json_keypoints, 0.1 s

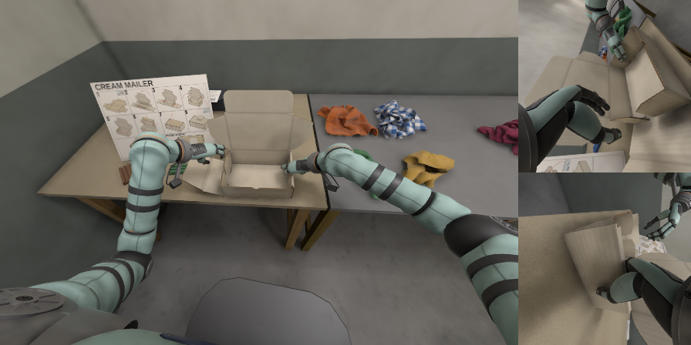R 561 -28 41, 52 7 -85, -13 99 0, 3, tips 13 41 102, 17 57 104, 3 58 104. L 505 239 127, 43 6 -90, -54 82 -21, 36, tips 13 -15 105, 18 -63 105, 3 -63 106. Base. Head 10 44. Camera 154 15 552, 59 12 -80, 17 -98 -3
{"right": {"points": [498.0, -37.1, 143.0, 562.3, -39.9, 41.0, 559.2, -16.7, 41.1], "thumb": [13.0, 41.4, 102.3], "index": [17.1, 57.3, 104.4], "middle": [3.3, 57.7, 104.1]}, "left": {"points": [452.6, 231.8, 234.4, 489.7, 261.6, 120.7, 519.8, 215.9, 132.3], "thumb": [12.5, -14.6, 104.6], "index": [18.2, -63.2, 105.0], "middle": [3.4, -63.2, 105.5]}, "base": [0.0, 0.0, 0.000], "head": [0.174, 0.767]}

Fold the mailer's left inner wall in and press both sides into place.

{"right": {"points": [498.0, -37.1, 142.1, 562.0, -38.3, 40.1, 559.4, -18.5, 40.2], "thumb": [16.3, 65.1, 88.0], "index": [16.8, 41.0, 99.2], "middle": [3.6, 49.5, 101.6]}, "left": {"points": [452.1, 271.6, 243.2, 478.2, 292.2, 124.5, 521.0, 260.5, 141.6], "thumb": [12.5, -15.5, 104.6], "index": [18.4, -62.8, 104.9], "middle": [2.8, -63.3, 105.3]}}
